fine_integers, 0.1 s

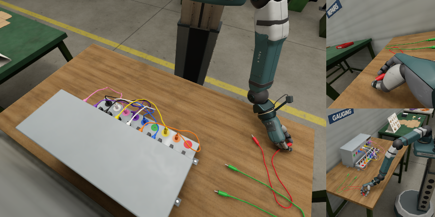R 540 531 831, 4 83 -56, 100 -5 0, 13, tips 17 27 125, 16 64 125, 6 45 66. Camera 929 135 1447, -51 -20 -83, -35 94 -1
54037,53130,83083,-16778,-15983,-8919,1258,1735,2670,12454,1610,6392,12472,650,4463,6553

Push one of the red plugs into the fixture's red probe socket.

54087,53151,83461,-16794,-15987,-8907,1534,1645,2529,12452,1522,6678,12547,646,4463,6517
